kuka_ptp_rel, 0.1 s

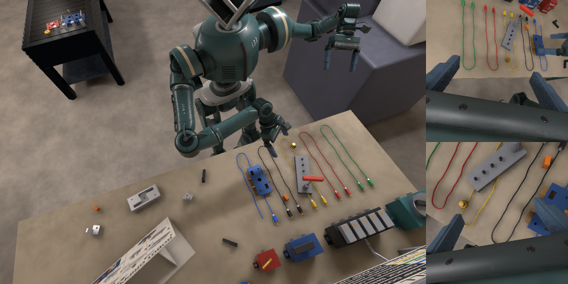R joints 78 28 -84 118 -126 80 61, 443 -7 163, 44 24 -86, 49 -87 1, 110. L joints -11 60 53 133 -80 91 11, 344 339 321, 58 -45 -68, -42 -88 23, 110. Torso joints 484. Base. Camera 741 -436 1025, -46 19 -87, 50 86 -7

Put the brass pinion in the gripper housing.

R: PTP_REL {A1 -0.02, A2 0.07, A3 0.01, A4 -0.01, A5 0.01, A6 -0.06, A7 -0.06}
L: PTP_REL {A1 0.02, A2 0.09, A3 -0.09, A4 0.02, A5 -0.02, A6 -0.08, A7 0.08}
SET_base({forward 2.2, left 10.0, turn_left 0.41})
